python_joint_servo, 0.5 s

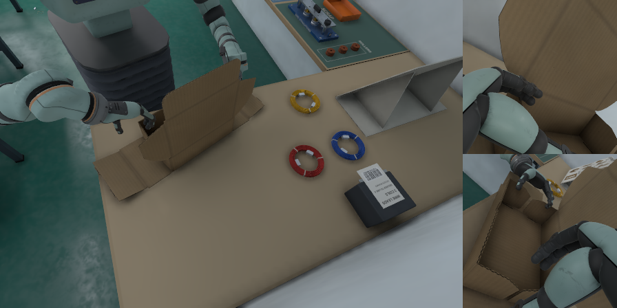R joints 45 48 -26 108 111 -91 5, 459 -129 127, -7 10 -99, 29 95 7, 52, tips 13 -2 105, 18 62 105, 3 65 105. L joints 8 30 -15 105 113 -32 12, 463 113 77, 7 -99 -14, -99 -5 -14, 73, tips 17 3 105, 18 -83 106, 4 -82 104. Torso joints 227. Base. Camera 855 -199 628, -34 38 -86, 61 79 10
right.servo_j([0.793, 0.834, -0.458, 1.891, 1.945, -1.588, 0.095])
right.gripper.move(0.052)
right.move_thumb(0.013, -0.002, 0.105)
right.move_index(0.018, 0.062, 0.105)
right.move_middle(0.003, 0.065, 0.105)
left.servo_j([0.140, 0.524, -0.264, 1.835, 1.967, -0.551, 0.201])
left.gripper.move(0.073)
left.move_thumb(0.017, 0.003, 0.105)
left.move_index(0.018, -0.083, 0.106)
left.move_middle(0.004, -0.082, 0.104)
torso.move(0.227)
base.move(0.000, 0.000, 0.000)

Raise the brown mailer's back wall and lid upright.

right.servo_j([0.647, 0.829, -0.206, 1.443, 2.444, -1.804, -0.660])
right.gripper.move(0.040)
right.move_thumb(0.013, 0.012, 0.105)
right.move_index(0.018, 0.063, 0.105)
right.move_middle(0.003, 0.064, 0.105)
left.servo_j([0.133, 0.485, -0.248, 1.803, 2.004, -0.585, 0.136])
left.gripper.move(0.077)
left.move_thumb(-0.004, 0.008, 0.101)
left.move_index(0.018, -0.082, 0.106)
left.move_middle(0.001, -0.081, 0.105)
torso.move(0.226)
